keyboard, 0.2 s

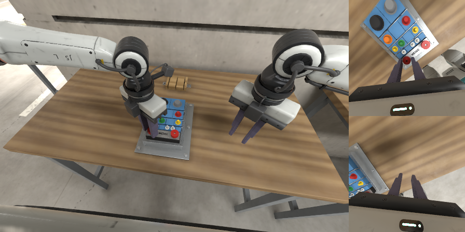R 200 378 227, 0 100 0, 73 0 -68, 32. L -81 404 260, 0 100 0, 75 0 -66, 31. Base. Head 5 52. Camera 491, 0 78 62, 100 0 0

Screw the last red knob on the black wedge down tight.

L> d2 s1 q24
